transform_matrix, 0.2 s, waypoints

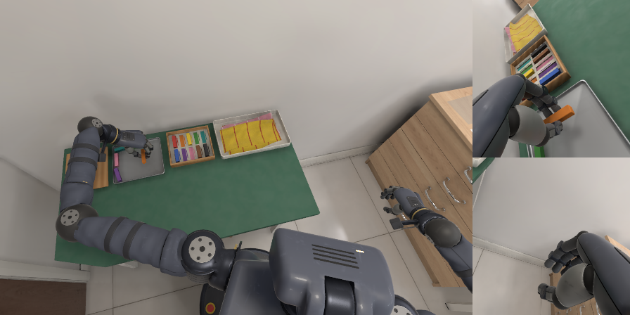R 442 -300 111, 17 4 -99, 95 25 17, 25, tips 15 27 125, 21 67 125, 4 67 125, -12 67 121, -28 69 109. L 361 608 66, 0 0 -100, -52 85 0, 10, tips 15 -35 124, 24 -60 125, 6 -60 125, -10 -42 56, -22 -42 51. Base. Camera 20 145 924, 46 11 -88, 30 -95 3
right matrix: -0.252 0.953 0.167 0.442 0.968 0.249 0.040 -0.300 -0.003 0.171 -0.985 0.111; gripper: 0.025; thumb: 0.015 0.027 0.125; index: 0.021 0.067 0.125; middle: 0.004 0.067 0.125; ring: -0.012 0.067 0.121; little: -0.028 0.069 0.109
left matrix: -0.851 -0.524 -0.003 0.361 -0.524 0.851 0.003 0.608 0.001 0.004 -1.000 0.066; gripper: 0.010; thumb: 0.015 -0.035 0.124; index: 0.024 -0.060 0.125; middle: 0.006 -0.060 0.125; ring: -0.010 -0.042 0.056; little: -0.022 -0.042 0.051
base: 0.000 0.000 0.000

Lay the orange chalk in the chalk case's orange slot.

right matrix: -0.253 0.953 0.166 0.442 0.968 0.249 0.040 -0.300 -0.003 0.171 -0.985 0.111; thumb: 0.015 0.026 0.124
left matrix: -0.847 -0.531 -0.004 0.393 -0.531 0.847 0.003 0.586 0.001 0.005 -1.000 0.066; gripper: 0.000; thumb: 0.016 -0.047 0.121; index: 0.023 -0.054 0.124; middle: 0.006 -0.054 0.123; ring: -0.010 -0.043 0.056; little: -0.021 -0.041 0.052
